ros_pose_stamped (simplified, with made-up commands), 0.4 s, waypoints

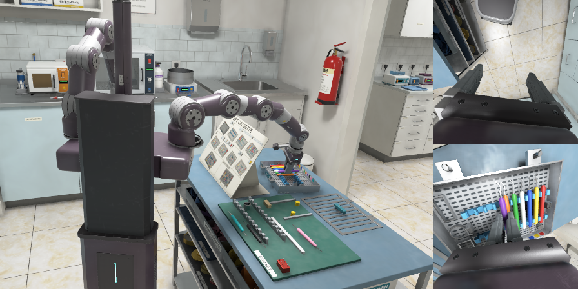R 426 -644 56, 30 8 -95, 92 23 31, 11. L 386 148 199, 0 0 -100, 0 100 0, 94. Base. Camera -1173 -322 776, 93 1 -36, 4 -100 7
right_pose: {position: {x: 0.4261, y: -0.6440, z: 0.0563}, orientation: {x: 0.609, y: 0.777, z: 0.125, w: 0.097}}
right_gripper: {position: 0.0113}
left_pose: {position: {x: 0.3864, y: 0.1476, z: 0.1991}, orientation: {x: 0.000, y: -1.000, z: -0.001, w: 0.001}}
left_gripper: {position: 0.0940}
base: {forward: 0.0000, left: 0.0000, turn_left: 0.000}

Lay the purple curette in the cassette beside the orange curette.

right_pose: {position: {x: 0.4250, y: -0.6448, z: 0.0550}, orientation: {x: 0.609, y: 0.777, z: 0.125, w: 0.097}}
right_gripper: {position: 0.0003}
left_pose: {position: {x: 0.3858, y: 0.1476, z: 0.1993}, orientation: {x: 0.000, y: -1.000, z: 0.000, w: 0.001}}
base: {forward: -0.0004, left: 0.0000, turn_left: -0.001}
